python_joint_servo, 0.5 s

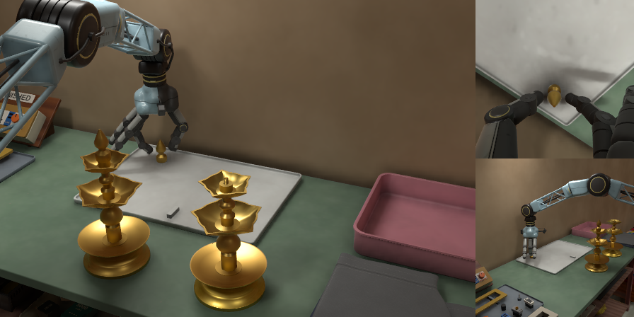R joints -33 68 8 47 -8 65 -114, 803 534 55, 0 0 -100, -89 46 0, 40, tips 0 -33 176, 30 125 157, 0 30 178, -30 125 157. Torso joints 487. Base. Camera 47 -746 780, 55 69 -46, 78 -63 -2
arm.servo_j([-0.567, 1.195, 0.142, 0.823, -0.144, 1.131, -1.987])
arm.gripper.move(0.040)
arm.move_thumb(0.000, -0.033, 0.176)
arm.move_index(0.030, 0.125, 0.157)
arm.move_middle(0.000, 0.030, 0.178)
arm.move_ring(-0.030, 0.125, 0.157)
torso.move(0.487)
base.move(0.000, 0.000, 0.000)

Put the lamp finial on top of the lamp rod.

arm.servo_j([-0.568, 1.201, 0.143, 0.824, -0.145, 1.124, -1.986])
arm.gripper.move(0.023)
arm.move_thumb(0.000, -0.022, 0.176)
arm.move_index(0.030, 0.124, 0.157)
arm.move_middle(0.000, 0.023, 0.178)
